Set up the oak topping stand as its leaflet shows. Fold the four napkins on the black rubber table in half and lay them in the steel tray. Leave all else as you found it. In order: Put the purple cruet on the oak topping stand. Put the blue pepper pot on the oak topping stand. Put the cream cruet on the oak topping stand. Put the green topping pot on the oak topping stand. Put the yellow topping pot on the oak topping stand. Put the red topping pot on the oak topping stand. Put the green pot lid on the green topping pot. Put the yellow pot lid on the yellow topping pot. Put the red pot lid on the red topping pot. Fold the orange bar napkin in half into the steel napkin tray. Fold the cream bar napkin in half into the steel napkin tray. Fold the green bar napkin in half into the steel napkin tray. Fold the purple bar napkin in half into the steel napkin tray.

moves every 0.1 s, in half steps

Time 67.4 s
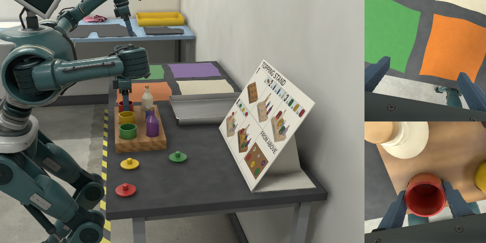C525 R444652613500600500514500401058e460585540 L440603724525597504514500401110e364590732

hold
hold
hold
hold
hold
R500478500
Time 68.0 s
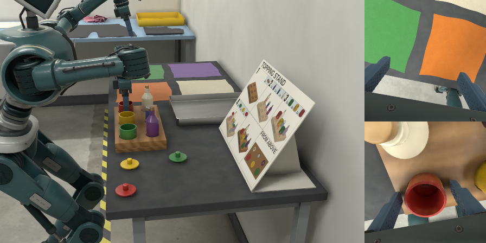C525 R444653613500600500514500401079e460585540 L440603724525597504514500401110e364590732

R500454500
R500432500
R500420500
R501408499
R505406490
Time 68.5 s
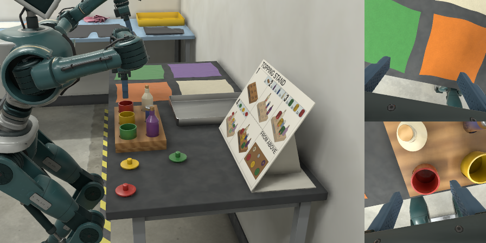C525 R444634613500600500514500401079e458576539 L440603724525597504514500401110e364590732

R518424467
R537446442500502500462
R549472423e485494419
R552492415500504500500
R553500413
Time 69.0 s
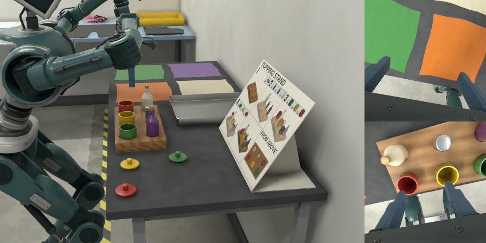C525 R452622599500600500513500401063e455573522 L440603724525597504514500401110e364590732

R553502413499504501500
R553502416
R555500415499504499500
R555500415e467512435
R553500413500504500500e467510443
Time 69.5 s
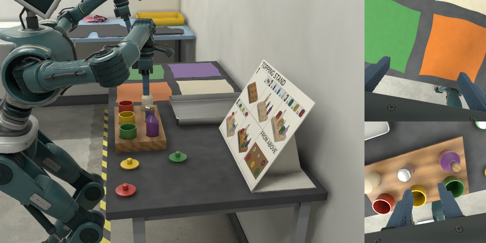C525 R468622574500600500509500400041e448578502 L440603724525597504514500401110e364590732

R553500413500504500500e467514446
R553500413500504500500e469514455
R555500415499504499500
R555498415499504499500
R555500415500504500500
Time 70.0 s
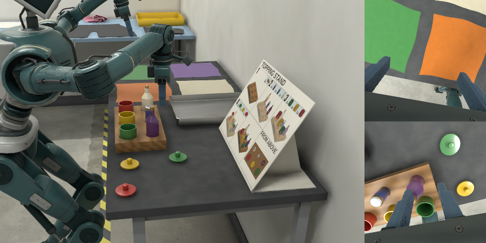C525 R482622550500600500505500400041e440582490 L440603724525597504514500401110e364590732

R553504413500504500500
R547526424499504499500
R539552439
R523578466499502499500
R509592489e493526490
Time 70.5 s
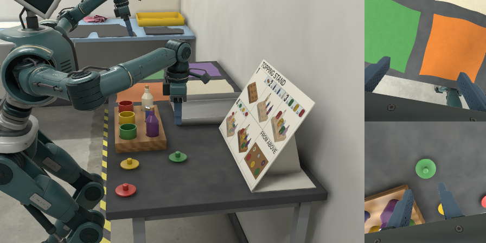C525 R493632532500600500503500400041e436587485 L440603724525597504514500401110e364590732

R500588500e497524494
R500574503e500522497
R500556500e497514497
R500538500e499510499
R500516500
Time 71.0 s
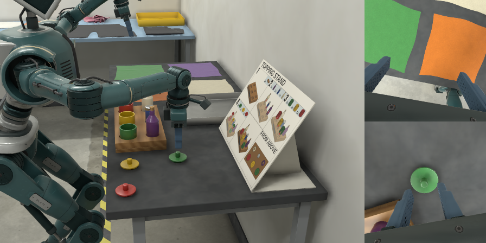C525 R493650532500600499502499400041e435592484 L440603724525597504514500401110e364591732

hold
R500500500
hold
R500502500
R499506501
R499514501
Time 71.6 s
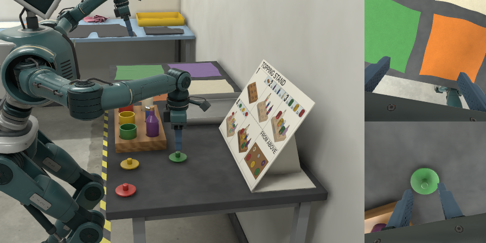C525 R493651532500600500503500400041e435593484 L440603724525597504514500401110e364590732

R499524501
R500530503503502500500
R500532503
R500532500
R500524500
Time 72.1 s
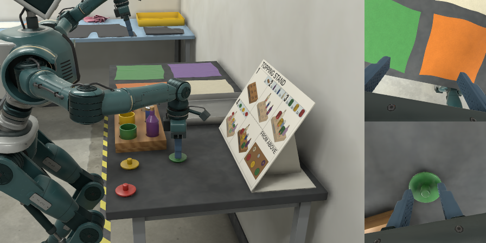C525 R493659532500600501502501400041e436596484 L440603724525597504514500401110e364590732

R500516500
R500508500
hold
hold
R500500500500500500460
hold
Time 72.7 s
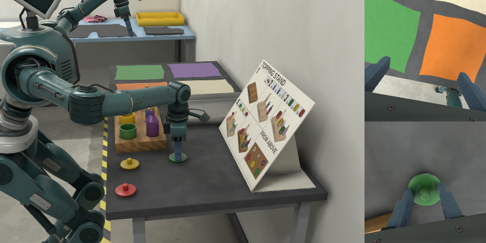C525 R493661532500600501502501400036e436596484 L440603724525597504514500401110e364590732

hold
hold
hold
hold
hold
hold
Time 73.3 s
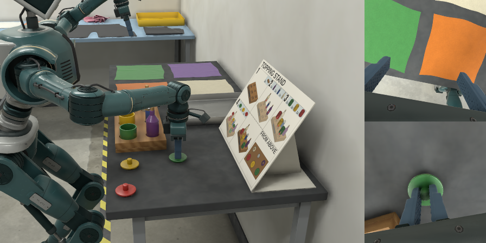C525 R493661532500600501502501400015e436596484 L440603724525597504514500401110e364590732

R500478500
R500454500
R500432500
R494420500
R479416500499498501500
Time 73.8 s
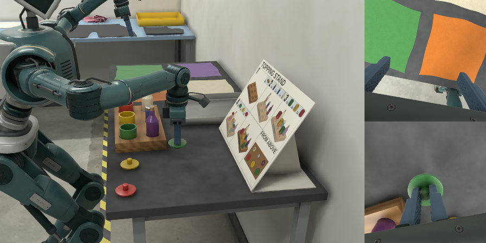C525 R492646533500600501502501400015e435593484 L440603724525597504514500401110e364590732

R456422502
R429448505500496500500e464482473
R408476506500496500500e452490465
R399494506499496501500
R398498510
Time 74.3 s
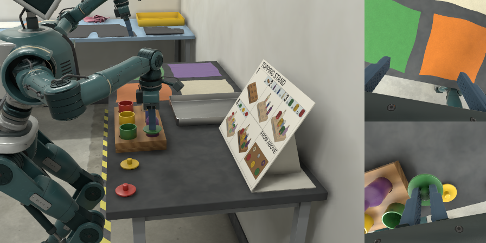C525 R471636534501600500505500400015e425589476 L440603724525597504514500401110e364591732

R404498526500498503500
R413498544501496501500
R438500568
R459504586499498501500
R474512584
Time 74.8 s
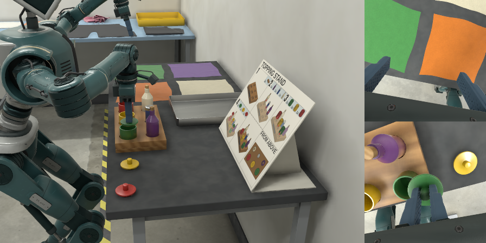C525 R454636550500600499507499400015e428588478 L440603724525597504514500401110e364591732

R483520567e553486543
R490526542
R495526518
R498516504
hold
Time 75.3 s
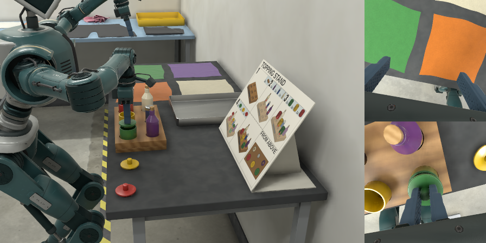C525 R452641558500600499507499400015e436588485 L440603724525597504514500401110e364590732

R500500500
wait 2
R501502501
R503504503
R503506503
R501508501
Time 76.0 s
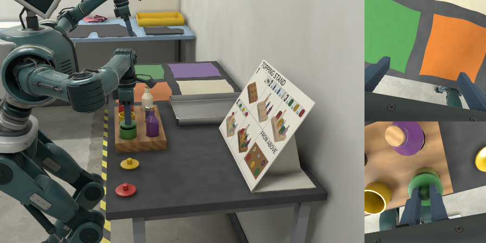C525 R452642558500600500507500400015e436588485 L440603724525597504514500401110e364590732

R500508500
R500508500
R500508500
R500510500
R500510500
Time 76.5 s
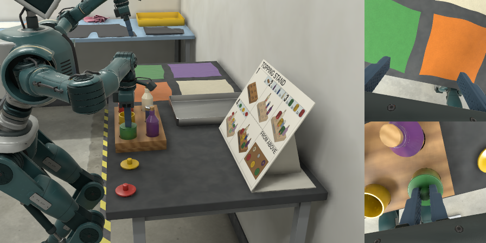C525 R452645558500600500507499400015e436589485 L440603724525597504514500401110e364590732

R500508500
R500500500
hold
hold
hold
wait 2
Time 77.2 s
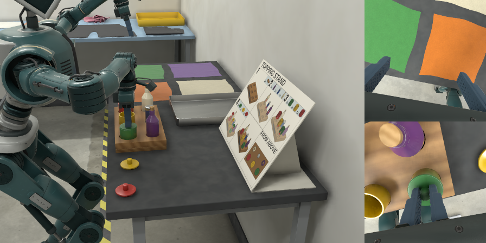C525 R452645558500600500507499400015e436589485 L440603724525597504514500401110e364590732

R500500500500500500525
hold
hold
hold
hold
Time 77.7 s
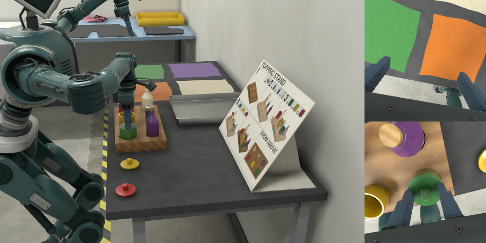C525 R452645558500600500507499400040e436589485 L440603724525597504514500401110e364590732

hold
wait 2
R500478500
R500458494
R503452473
R506458451
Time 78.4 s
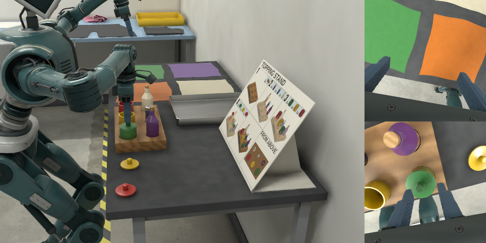C525 R452638556500600499507499400040e434587483 L440603724525597504514500401110e364590732

R509476427501502501500
R510494410501504501500
R510504401500504500500
R513506401500504500500
R512520410500504500500
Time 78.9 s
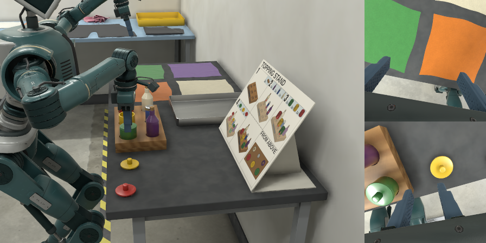C525 R455636530500600501504501400040e414592470 L440603724525597504514500401110e364590732

R510536423
R506554454499502499500
R504560483
R500552500
R499536501
